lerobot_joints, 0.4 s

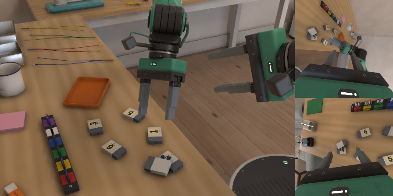R joints 87 21 -92 92 -100 55 -131, 650 62 118, 27 46 -85, 45 -83 -31, 78. L joints 98 69 -97 125 -90 25 82, 564 165 262, 51 -74 -44, 9 -46 88, 51. Torso joints 582. Camera 839 613 545, -24 -80 -56, -96 30 0
{"right_j1.pos": 86.7, "right_j2.pos": 21.3, "right_j3.pos": -92.3, "right_j4.pos": 91.9, "right_j5.pos": -100.4, "right_j6.pos": 54.9, "right_j7.pos": -131.1, "right_grip.pos": 71, "left_j1.pos": 97.8, "left_j2.pos": 68.7, "left_j3.pos": -96.7, "left_j4.pos": 125.4, "left_j5.pos": -89.9, "left_j6.pos": 24.6, "left_j7.pos": 81.6, "left_grip.pos": 46, "t1.pos": 581.6}

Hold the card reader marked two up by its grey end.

{"right_j1.pos": 83.2, "right_j2.pos": 16.8, "right_j3.pos": -94.9, "right_j4.pos": 87.7, "right_j5.pos": -107.2, "right_j6.pos": 46.8, "right_j7.pos": -143.6, "right_grip.pos": 71, "left_j1.pos": 97.7, "left_j2.pos": 68.7, "left_j3.pos": -96.6, "left_j4.pos": 125.3, "left_j5.pos": -89.2, "left_j6.pos": 24.6, "left_j7.pos": 81.0, "left_grip.pos": 46, "t1.pos": 581.6}
